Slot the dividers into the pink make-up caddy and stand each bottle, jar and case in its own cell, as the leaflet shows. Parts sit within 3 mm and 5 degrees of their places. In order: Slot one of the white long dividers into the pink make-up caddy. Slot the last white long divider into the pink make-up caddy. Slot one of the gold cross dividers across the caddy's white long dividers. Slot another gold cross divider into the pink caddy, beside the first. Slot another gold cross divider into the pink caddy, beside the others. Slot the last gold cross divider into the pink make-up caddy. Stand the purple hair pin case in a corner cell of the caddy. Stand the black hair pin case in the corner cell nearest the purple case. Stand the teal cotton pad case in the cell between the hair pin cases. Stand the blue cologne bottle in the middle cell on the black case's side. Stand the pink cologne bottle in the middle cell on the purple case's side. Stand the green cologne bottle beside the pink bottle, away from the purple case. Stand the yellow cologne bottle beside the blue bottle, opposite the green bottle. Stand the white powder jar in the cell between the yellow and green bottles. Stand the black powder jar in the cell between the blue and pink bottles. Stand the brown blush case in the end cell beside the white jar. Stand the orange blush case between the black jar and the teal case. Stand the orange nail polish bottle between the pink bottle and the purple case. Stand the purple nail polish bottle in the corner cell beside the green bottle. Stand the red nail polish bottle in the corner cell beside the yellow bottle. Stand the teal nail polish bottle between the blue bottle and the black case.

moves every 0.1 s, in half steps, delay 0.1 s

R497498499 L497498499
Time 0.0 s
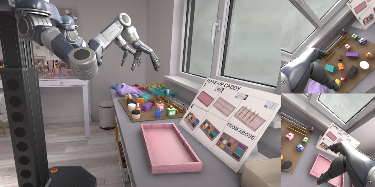C514 R505523473500600500600500508096t515488623i521606624m504606625r487607622l472604602e449515412 L483526564500600500400500492096t515512623i521394624m504394625r487393622l472396602e413521607

B502499496
B507497486
B513493472
B520489458
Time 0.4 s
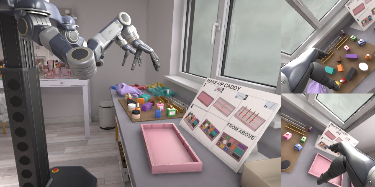C514 R506523469500600500600500505096t515488623i521606624m504606625r487607622l472604602e448514410 L487526560500600500400500495096t515512623i521394624m504394625r487393622l472396602e416521606

B525486447
B529484438
B531483432
B533482429
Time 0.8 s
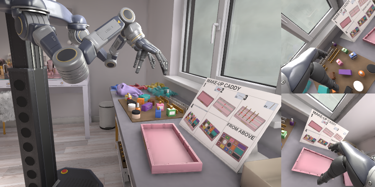C514 R512524438500600500599500487096t515488623i521606624m504606625r487607622l472604602e444514393 L509527531500600500401500513096t515512623i521394624m504394625r487393622l472396602e444521591

B533481429
B531482432
B529483437
B526486445
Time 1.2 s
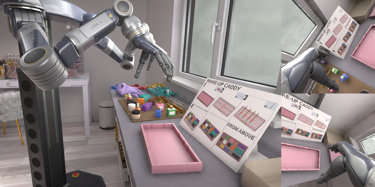C514 R510524400500600500594500466096t515488623i521606624m504606625r487607622l472604602e435514371 L527527492499600500406499534096t515512623i521394624m504394625r487393622l472396602e477521564

B521489455
B514492468
B508495482
hold
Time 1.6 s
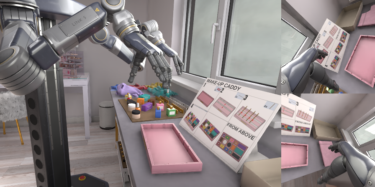C514 R505524378500600500589500455096t515488623i521606624m504606625r487607622l472604602e425515356 L534526467500600501411499546096t515512623i521394624m504394625r487393622l472396602e496521541

hold
hold
hold
R501502497
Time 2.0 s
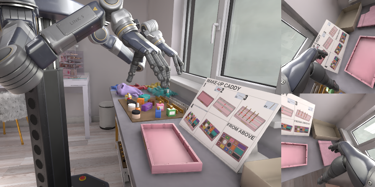C514 R505523379500600500589500455096t515488623i521606624m504606625r487607622l472604602e425514356 L534526468500600500411500546096t515512623i521394624m504394625r487393622l472396602e496521541

hold
hold
hold
hold
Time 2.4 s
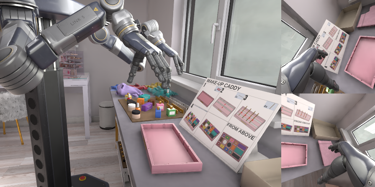C514 R505524379500600500589500455096t515488623i521606624m504606625r487607622l472604602e425515356 L534526467500600500411500546096t515512623i521394624m504394625r487393622l472396602e496521541

hold
R498502501 L497502499
R497514499e500514500 L497514499e502514499
R497530499e502532499 L498530501e502532499
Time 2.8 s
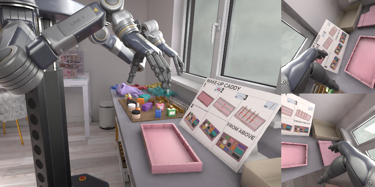C514 R505524379500600500589500455096t515488623i521606624m504606625r487607622l472604602e425515357 L534527467500600500411500546096t515512623i521394624m504394625r487393622l472396602e496521541

R498540501e503542501 L498540501e502542499
R498538501e503540501 L498538501e502540499
R498532501e502532499 L498530501e502532499
R498516501e502518499 L498516501e502518499
